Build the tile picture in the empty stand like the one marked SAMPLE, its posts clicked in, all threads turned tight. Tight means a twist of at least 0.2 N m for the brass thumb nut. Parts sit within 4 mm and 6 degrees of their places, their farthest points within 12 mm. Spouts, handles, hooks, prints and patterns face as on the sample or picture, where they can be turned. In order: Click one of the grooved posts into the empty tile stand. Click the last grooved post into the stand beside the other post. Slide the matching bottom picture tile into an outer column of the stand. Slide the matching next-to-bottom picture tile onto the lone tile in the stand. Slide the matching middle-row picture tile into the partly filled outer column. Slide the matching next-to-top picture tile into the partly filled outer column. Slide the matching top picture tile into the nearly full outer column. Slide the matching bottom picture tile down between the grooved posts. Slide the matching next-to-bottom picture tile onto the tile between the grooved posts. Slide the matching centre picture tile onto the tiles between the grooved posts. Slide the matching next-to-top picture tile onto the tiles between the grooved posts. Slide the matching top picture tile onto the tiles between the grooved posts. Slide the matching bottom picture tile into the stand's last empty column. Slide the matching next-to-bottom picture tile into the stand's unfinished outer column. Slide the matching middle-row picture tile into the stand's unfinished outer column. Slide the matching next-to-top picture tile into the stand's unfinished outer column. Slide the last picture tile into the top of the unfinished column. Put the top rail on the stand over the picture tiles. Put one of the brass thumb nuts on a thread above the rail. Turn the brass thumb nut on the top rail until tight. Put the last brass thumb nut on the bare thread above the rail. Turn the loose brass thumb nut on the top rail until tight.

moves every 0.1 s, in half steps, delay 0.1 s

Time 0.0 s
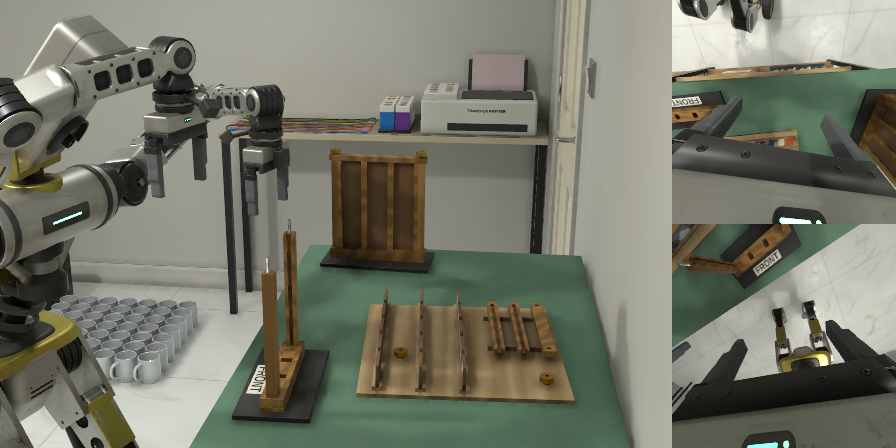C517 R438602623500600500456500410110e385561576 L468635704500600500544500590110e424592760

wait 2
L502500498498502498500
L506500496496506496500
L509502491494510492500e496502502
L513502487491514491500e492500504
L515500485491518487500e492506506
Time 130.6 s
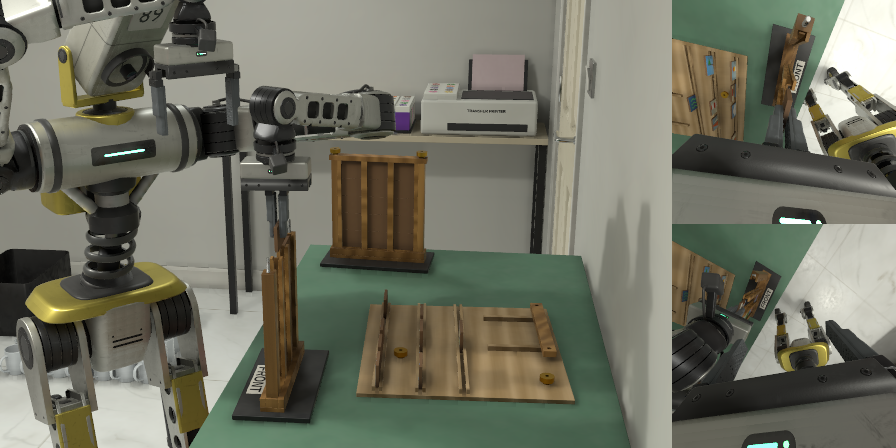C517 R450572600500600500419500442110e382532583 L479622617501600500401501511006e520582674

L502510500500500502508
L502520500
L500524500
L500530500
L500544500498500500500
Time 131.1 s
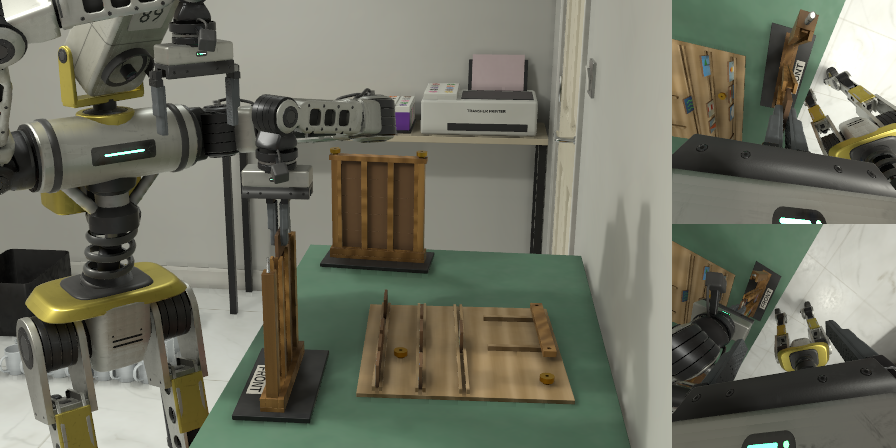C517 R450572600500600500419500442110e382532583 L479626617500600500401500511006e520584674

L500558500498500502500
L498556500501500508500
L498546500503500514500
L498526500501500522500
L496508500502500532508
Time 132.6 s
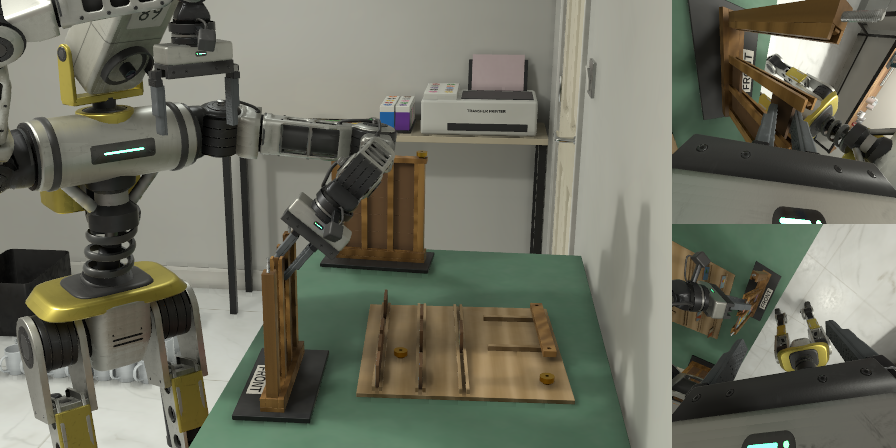C517 R450572600500600500419500442110e382532582 L478638617434575507425434508021e521599685

L498556502503500514508
L496566500500500506508
L498570500
L496572500500500500508
L496562500
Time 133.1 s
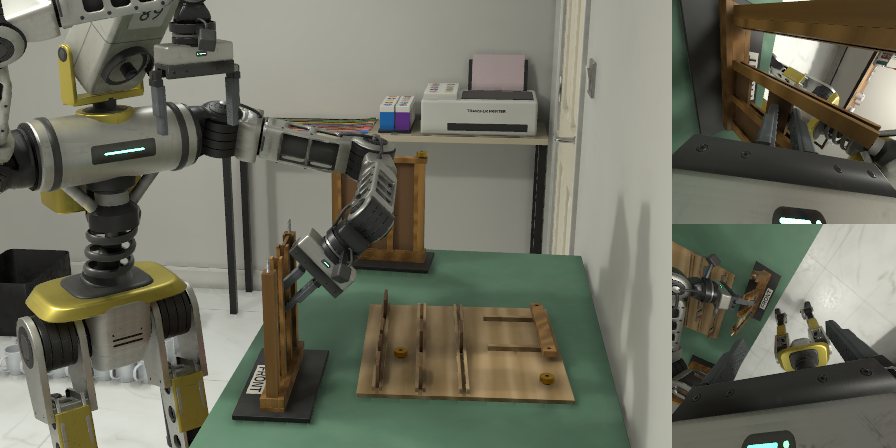C517 R450572600500600500419500442110e382532582 L478654617429570507431428507017e520606684

L496550500
L496538500
L496528500500500502508
L496516500
hold
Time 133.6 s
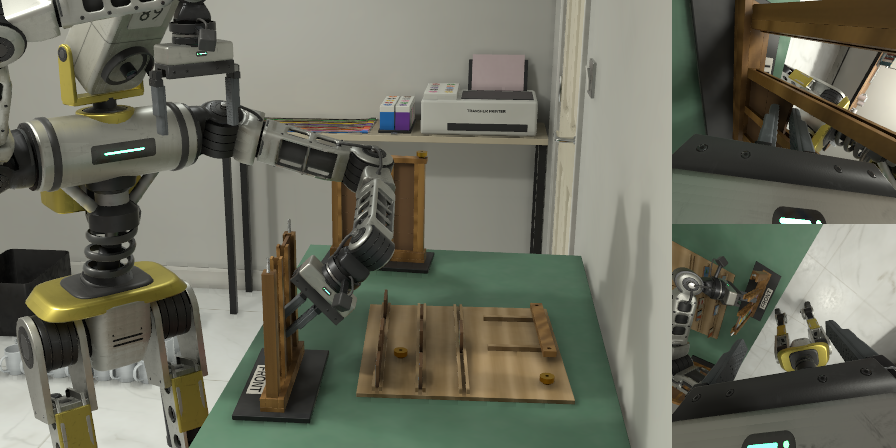C517 R450572600500600500419500442110e382532582 L478664617428569507432428508016e518611683

hold
hold
L496506500500500498511
hold
hold
hold
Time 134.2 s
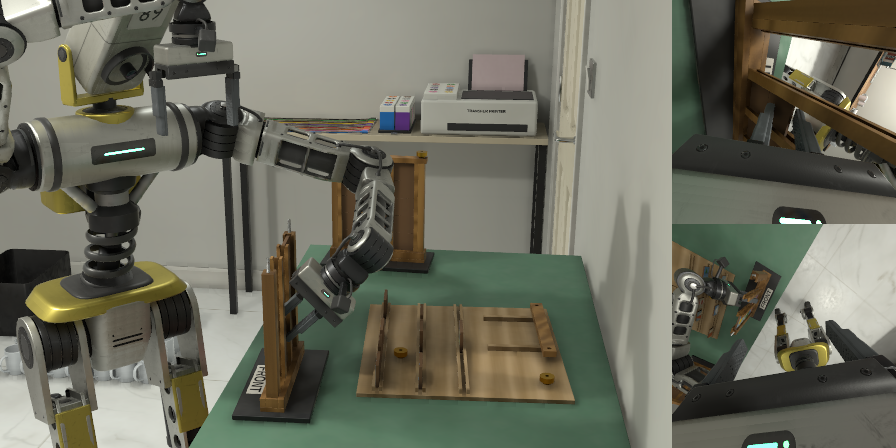C517 R450573600500600500419500442110e382532582 L478665617428569507431428508027e518611683

L504488500
L512468497
L528454504500500498496e508472507
L551454517500500494500
L570472536499500486496
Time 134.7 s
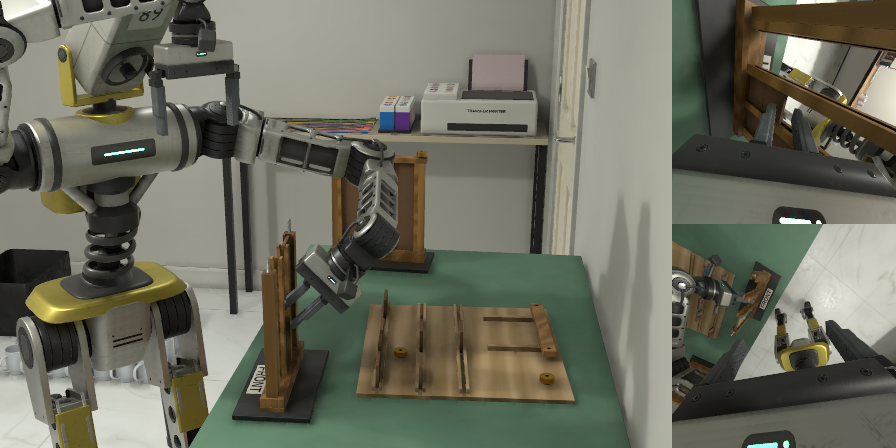C517 R450573600500600500419500442110e382532582 L482658618429570507430429508023e519608684

L582498555499500478500
L586518569498500474500
L587524571498500474500
L583524575500500472500
L579524579500500472500
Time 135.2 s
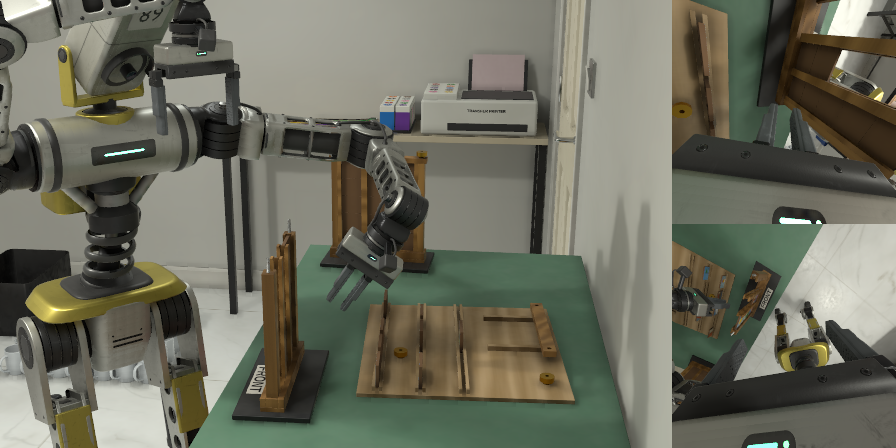C517 R450572600500600500419500442110e382532583 L504660634446584506417445509019e520602698

L572524586498500472500
L562524590496500470500
L550522597498500470500
L538522602498500472500
L529522604496500472500
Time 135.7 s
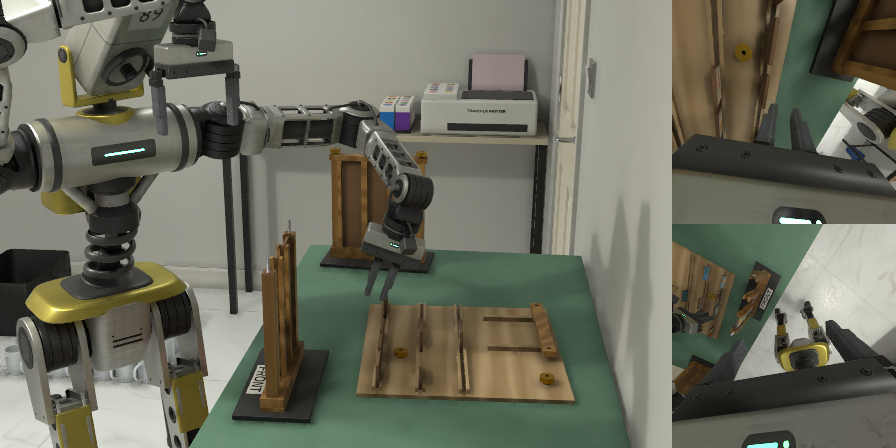C517 R450572600500600500419500442110e382532583 L520665656468595504406468509019e514595719

L521520605496500472500
L517520603498500474500
L516518597498498476500e440464564
L513514581497498480500
L508510560497500484500
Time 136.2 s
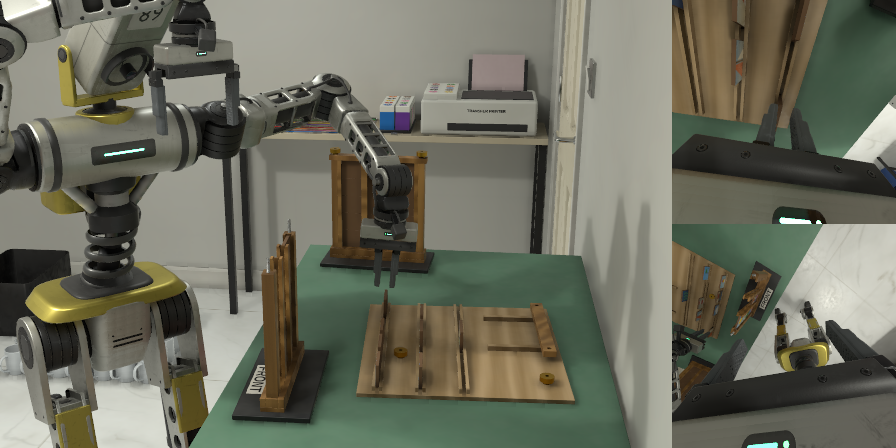C517 R450572600500600500419500442110e382532583 L527671686494600501401494509019e499584740

L504508538499500490500
hold
hold
L500500500
hold
hold
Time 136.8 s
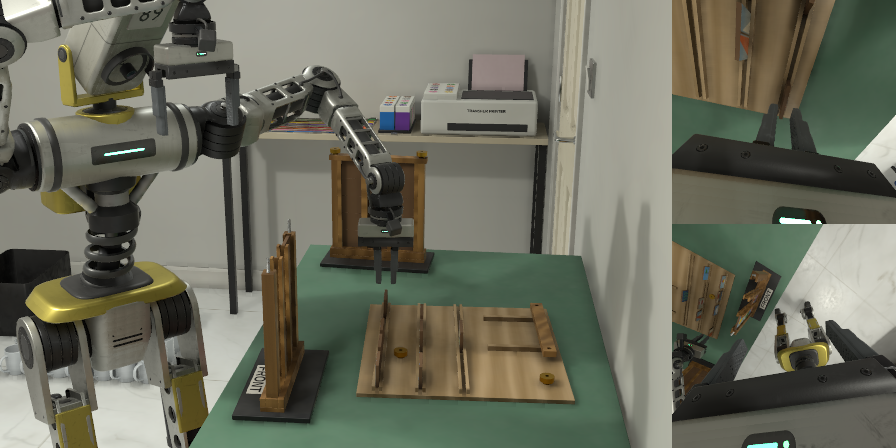C517 R450572600500600500419500442110e382532582 L528672693500600500400500509019e493581744

L500516500
L500532498
L500542498
L500544500
L500540500
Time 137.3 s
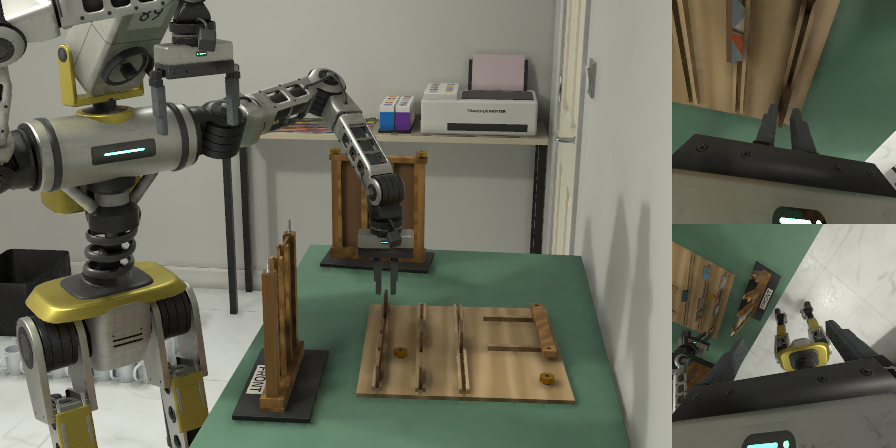C517 R450572600500600500419500442110e382532582 L528679693500600500400500509019e496582742

L500532500
L500518500
hold
hold
L500500500502500500496
hold
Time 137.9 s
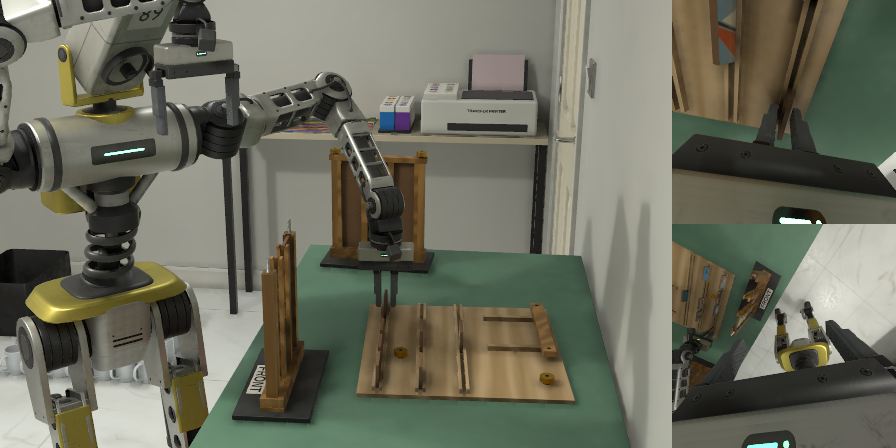C517 R450572600500600500419500442110e382532582 L528685693500600500400500509019e499584740

L500500500500500500496
hold
L500500500500500500497
hold
L500500498500500500497
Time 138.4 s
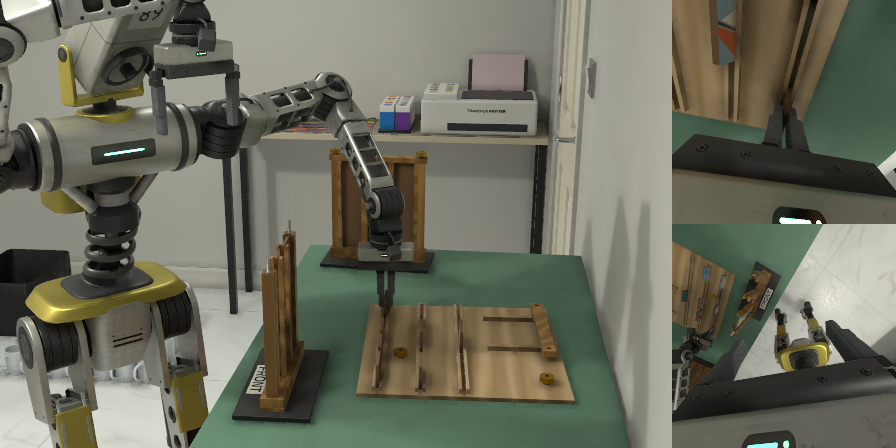C517 R450572600500600500419500442110e382532582 L528685693500600500400500509007e499584740

hold
hold
hold
L500478500
L500454500500502500506
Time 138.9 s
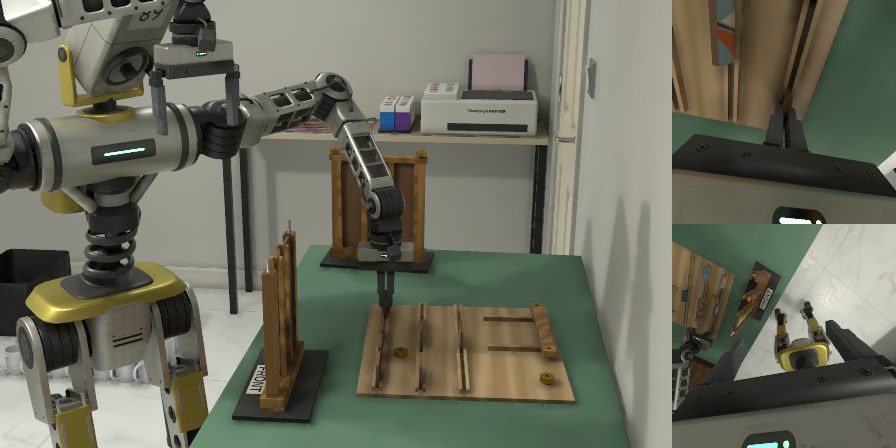C517 R450572600500600500419500442110e382532582 L528685692500600501400500509005e499584740

L496430496
L489416487e468488526
L476416463
L464426442
L458432433
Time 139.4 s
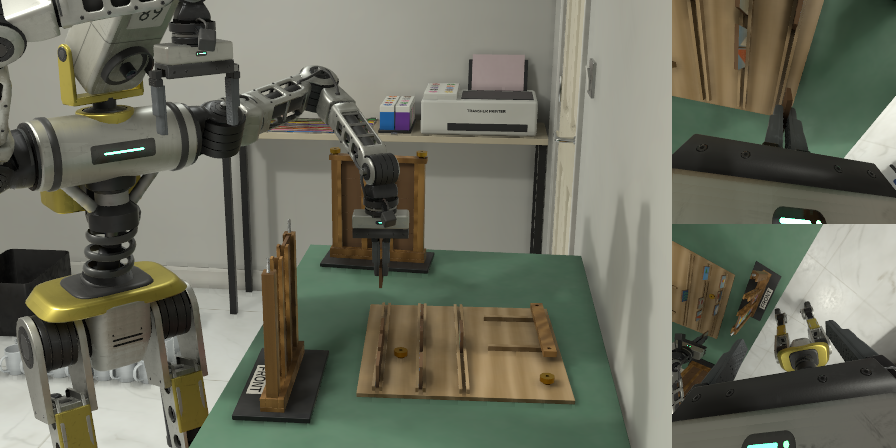C517 R450572600500600500419500442110e382532582 L524665687501600500400501510006e492581745

L456434431
L456434431
L456434431
L456434431
L456436431
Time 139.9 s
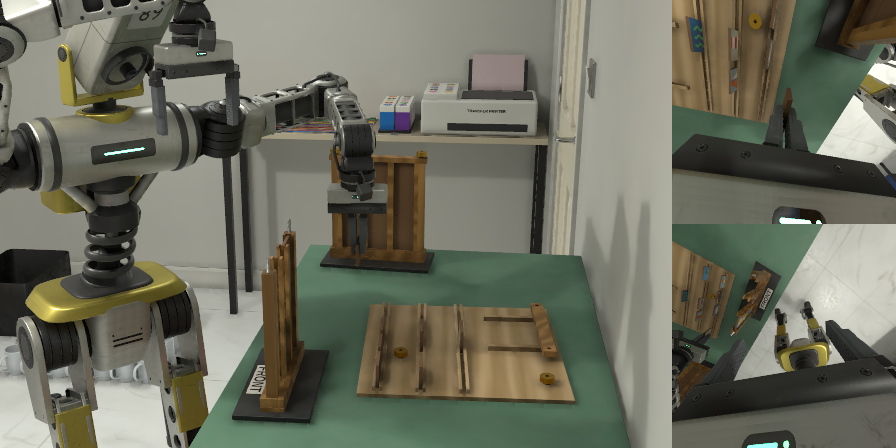C517 R450572600500600500419500442110e382532582 L512646668501600501400501510006e499584740

L456436431
L456434431
L456434431
L455436429
Re500502500 L453438427500502500500e543504385
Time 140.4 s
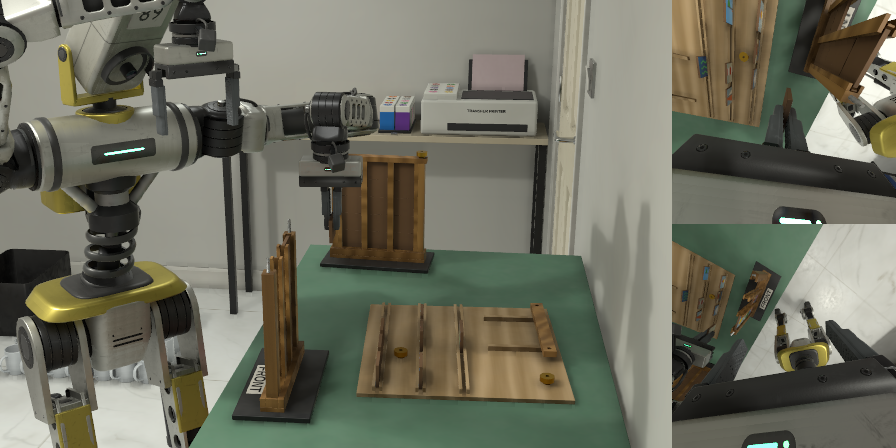C517 R450572600500600500419500442110e382532582 L501630651501600500400501510006e514591720

Re498502500 L451444425e533486384
L449460421e521468390
L447480417e510456397
L449502419e500460408
L453518427
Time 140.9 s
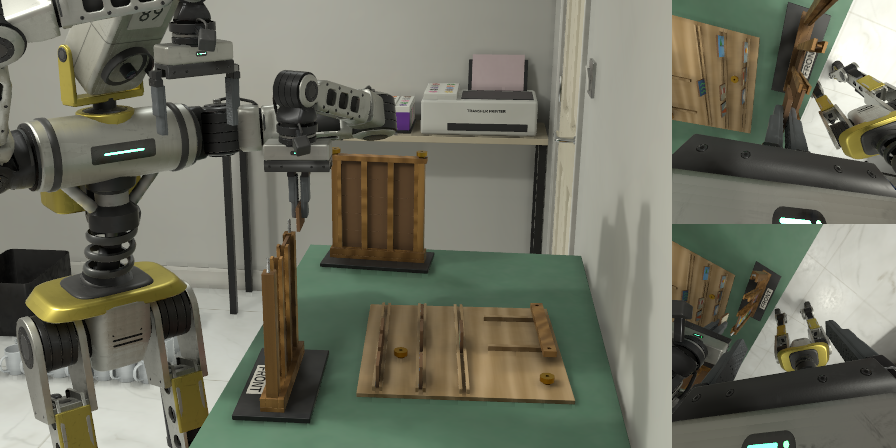C517 R450572600500600500419500442110e382532583 L486617628501600501401501511006e521585689

L464522444
L478520463
L489512483
hold
hold
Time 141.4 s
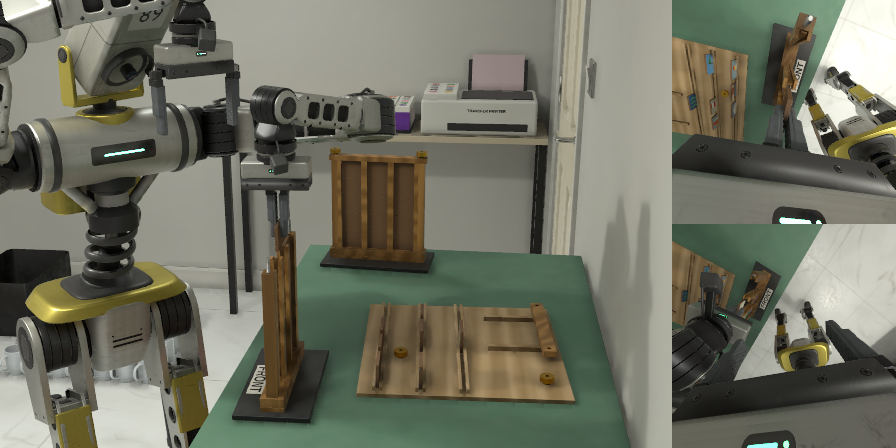C517 R450572600500600500419500442110e382532583 L479622617501600501401501510006e520583673

L500500500
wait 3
L500510500500502502508
L500522500
L500528500
L500534500
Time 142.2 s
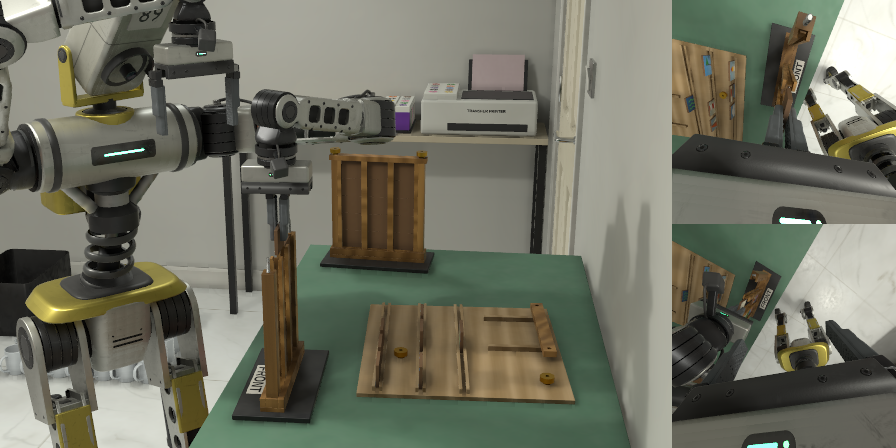C517 R450572600500600500419500442110e382532583 L479623617500600500401500511006e520585674

L500548500
L500562500498500502500
L498556500499500510500
L496538500501500518500
L496520500504500528500
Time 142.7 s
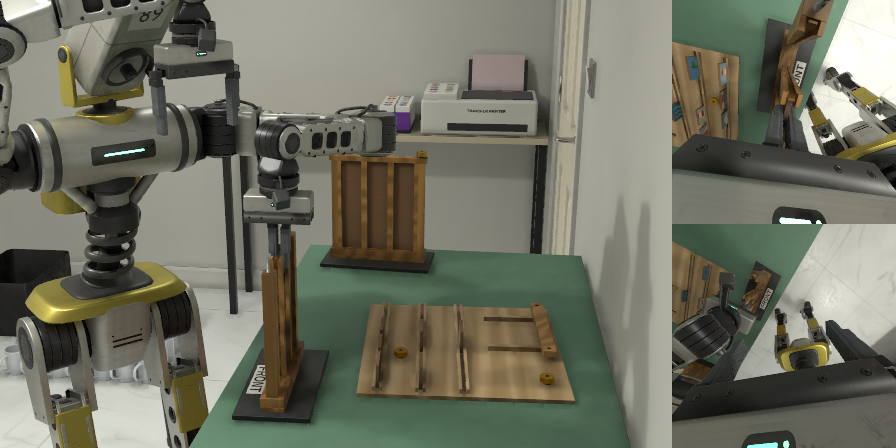C517 R450572600500600500419500442110e382532583 L479637617497600500401497511006e521591676

L494508500504500536508
L494504500505500540508
L494502500505502542508
L494500500505500542508
L496500500507500542508
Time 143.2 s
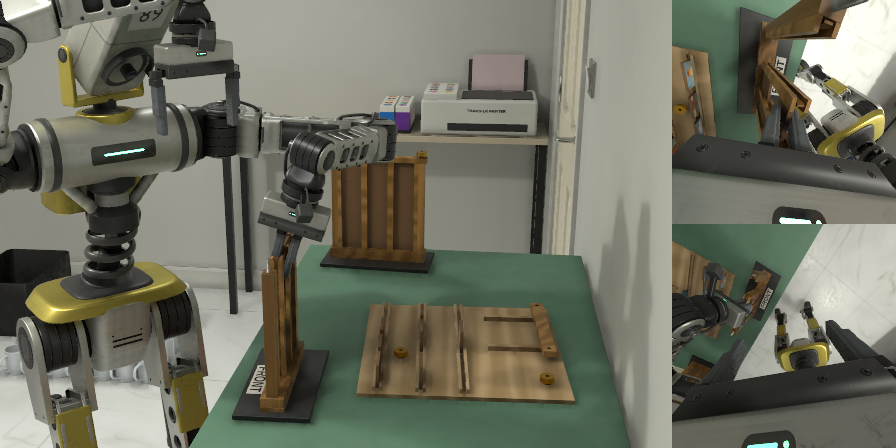C517 R450572600500600500419500442110e382532583 L478639617468595503406468511013e521596682

L496500500507500542508
L496500500505500542508
L498500500505500540508
L498506500504500538508
L498534500504500526508
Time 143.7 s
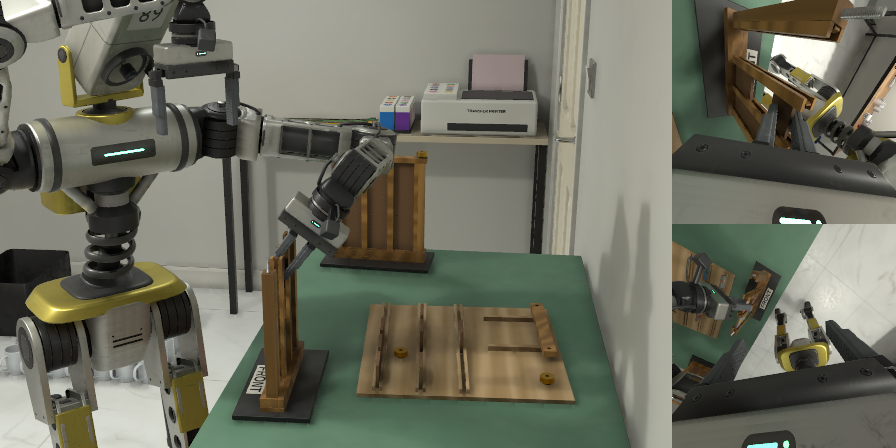C517 R450572600500600500419500442110e382532583 L478638617440580507421440509020e521601684

L498564500503502512508e496522498
L498568500500502506500
L498554500500500502508
L496540500
L496530500500500500508
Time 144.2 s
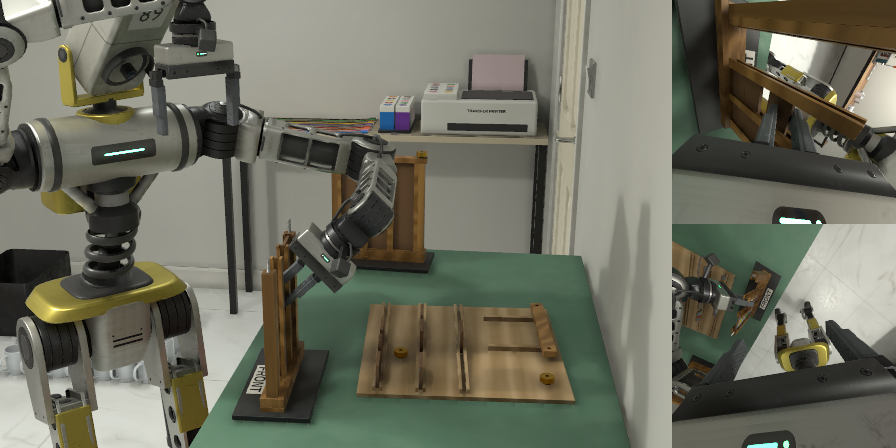C517 R451572600500600500419500442110e382532583 L478649617428569508431428508020e520606684

L496516500
hold
hold
hold
L496504500500502500510
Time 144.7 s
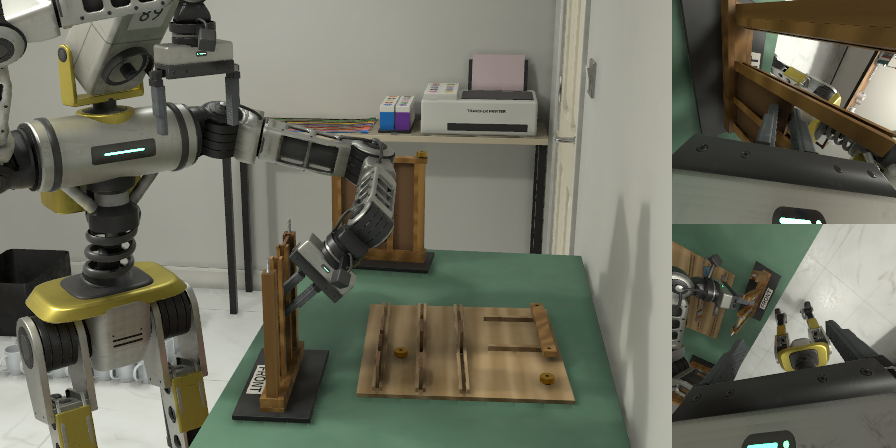C517 R450572600500600500419500442110e382532583 L478654617428569508431428508018e519608684

hold
L498500500
hold
L504488500
L510470497
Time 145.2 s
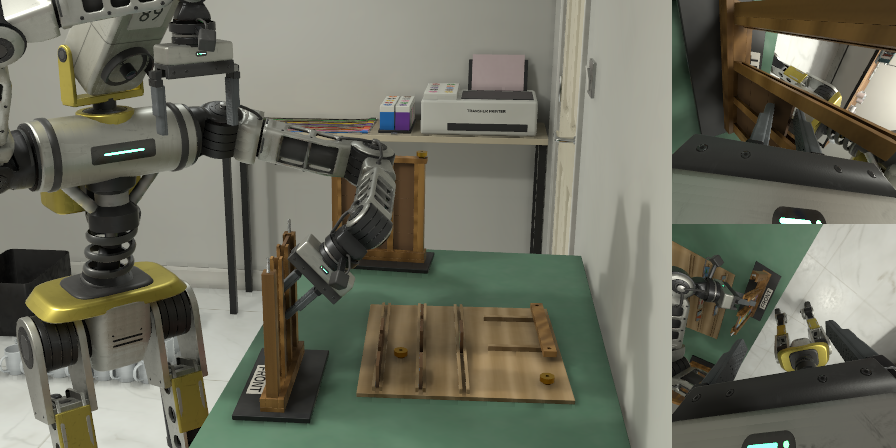C517 R450572600500600500419500442110e382532583 L477655617429569509431428508028e519608684

L524458502500500498496
L545454511500498494500
L560474530499498488496
L569506550499500478500
L572530564496500474500
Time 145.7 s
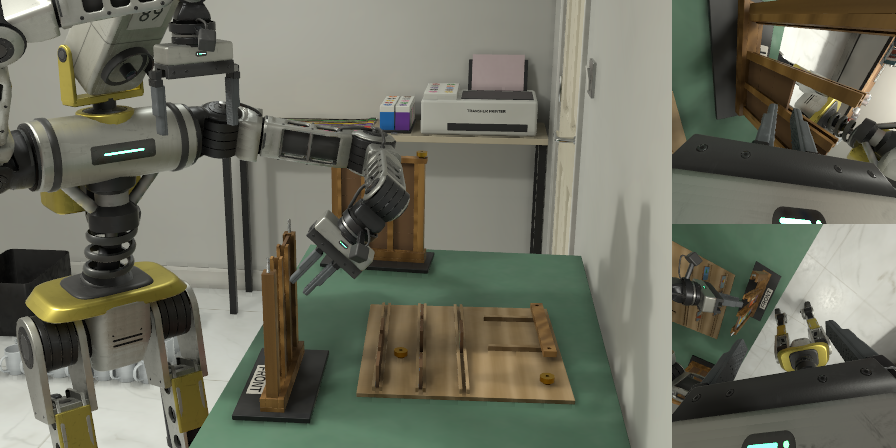C517 R450572600500600500419500442110e382532583 L488646621434574507426433508020e520603688

L574538567496500472500
L575538569498500472500
L574536567498500472500
L574536567498498472500
L574536567498498470500
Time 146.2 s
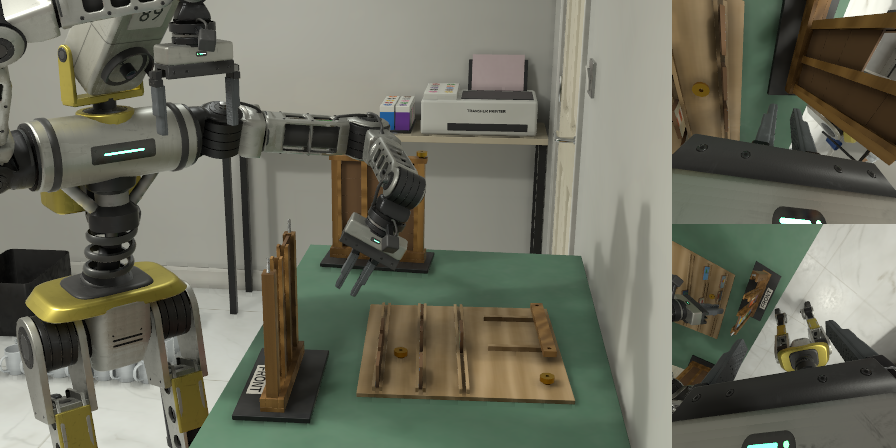C517 R450572600500600500419500442110e382532583 L509656640455589505411455510020e518599705

L574536567496500470500
L574534567496500472500
L574534567498498472500
L574534567498498472500
L572532564498500472500
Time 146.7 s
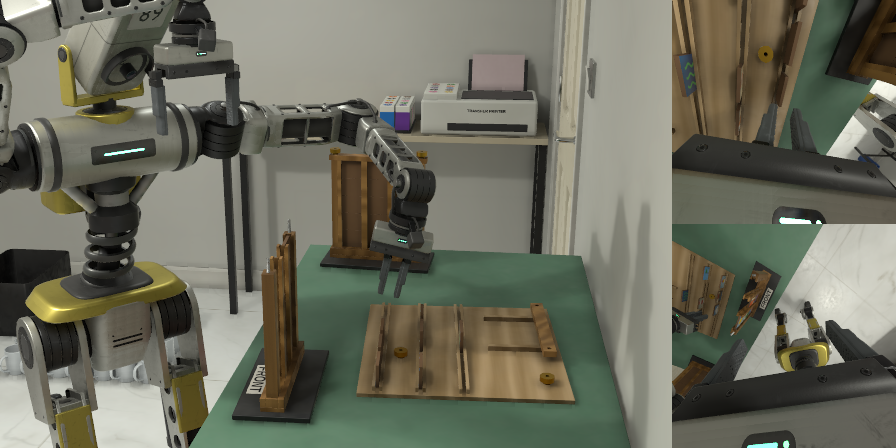C517 R450572600500600500419500442110e382532583 L529665658480598502402480509020e513595720

L568530560498500474500
L555524549499500478500
L542518537499500484500
L525510522499500490500
L511504509
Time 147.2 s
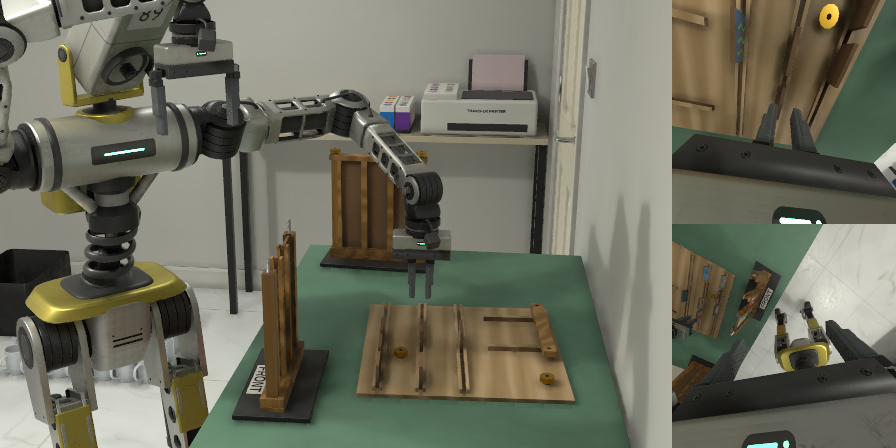C517 R450572600500600500419500442110e382532583 L544672672499600501400499509020e509591728

hold
hold
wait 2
L498520498
L498542498498498502500
L500548498
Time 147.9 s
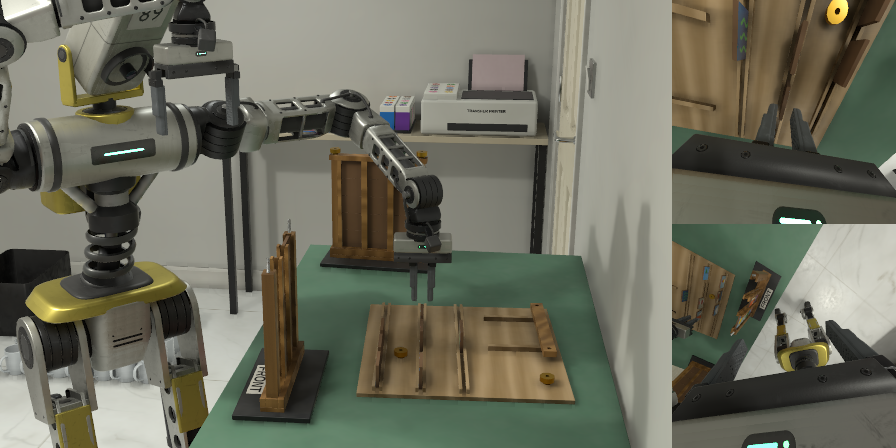C517 R450572600500600500419500442110e382532583 L544675672500600500400500509020e509591728

L500540500
L500524500
hold
hold
L500500500500500500496
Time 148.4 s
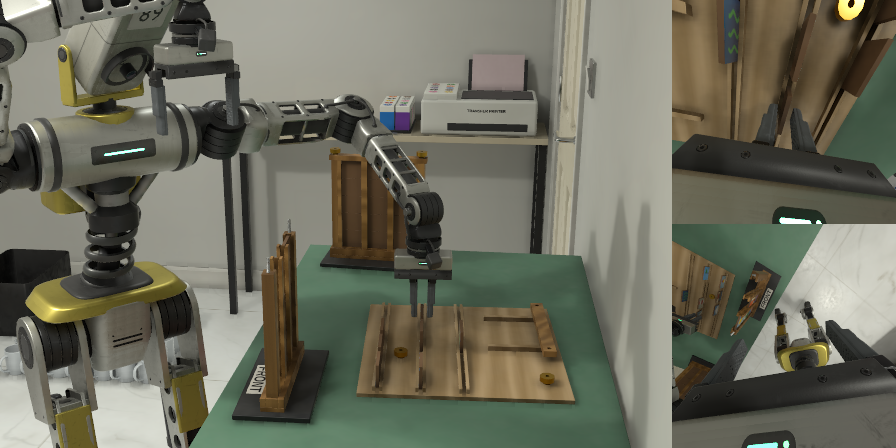C517 R450572600500600500419500442110e382532583 L545682672500600500400500509020e510593726

hold
L500500500500500500496
hold
L500500500500500500497
hold
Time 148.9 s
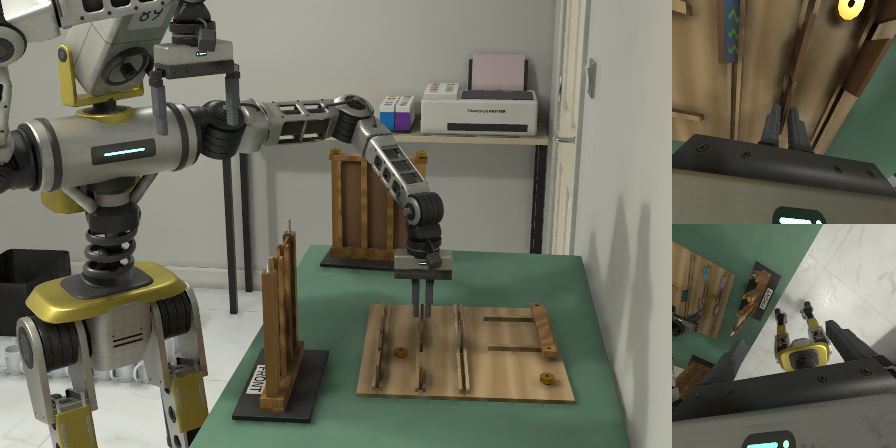C517 R450572600500600500419500442110e382532583 L545682672500600500400500509012e510593726

L500500500500500500497
hold
hold
hold
L500478500
L498452498500500500506
